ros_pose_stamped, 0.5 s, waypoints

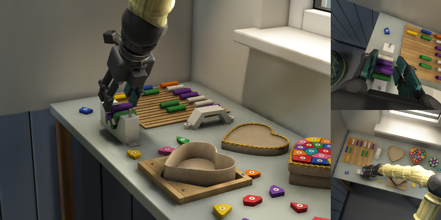R 714 -99 890, 23 52 -82, 93 -38 2, 50. Camera -123 -899 1295, 73 58 -35, 63 -78 1
pose: {position: {x: 0.7141, y: -0.0991, z: 0.8897}, orientation: {x: -0.790, y: -0.534, z: -0.253, w: 0.161}}
gripper: {position: 0.0496}

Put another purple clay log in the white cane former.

pose: {position: {x: 0.7140, y: -0.1004, z: 0.8773}, orientation: {x: -0.791, y: -0.533, z: -0.251, w: 0.164}}
gripper: {position: 0.0617}
